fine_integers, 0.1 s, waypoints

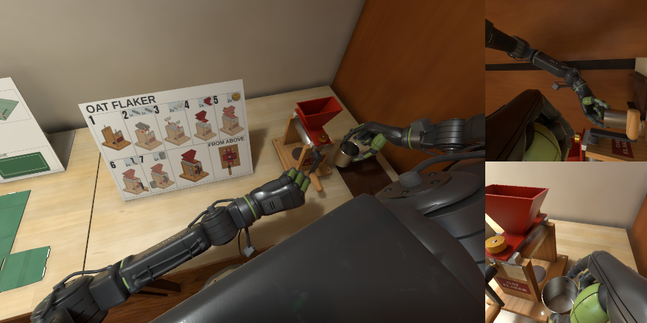R 262 -511 910, 18 55 -82, 95 -30 0, 34, tips 15 14 124, 15 80 125, 6 45 63, -10 43 56, -22 42 51. L 240 -282 964, 47 -83 -31, 62 56 -55, 0, tips 21 -44 80, 17 -48 125, 6 -44 74, -10 -40 66, -23 -39 60. Base. Head -29 56. Camera 81 -38 1420, 49 -27 -83, -49 -87 0
26182,-51088,90970,-21726,-15936,-6947,3353,1516,1385,12414,1513,8011,12525,628,4466,6319,-1005,4307,5569,-2198,4204,5060,24028,-28166,96420,4482,20003,-11069,0,2078,-4387,8029,1710,-4830,12466,573,-4392,7389,-975,-4007,6621,-2269,-3866,6012,0,0,0,-5070,9787

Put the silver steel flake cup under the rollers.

28268,-50569,90589,-22070,-15521,-7029,1923,1600,2647,12251,1619,6795,12377,628,4468,6311,-1017,4330,5557,-2089,4026,5198,24050,-28175,96414,4482,20009,-11071,0,2075,-4394,8021,1649,-4893,12525,572,-4343,7460,-976,-3970,6647,-2258,-3823,6078,-4,4,-4,-5009,9776
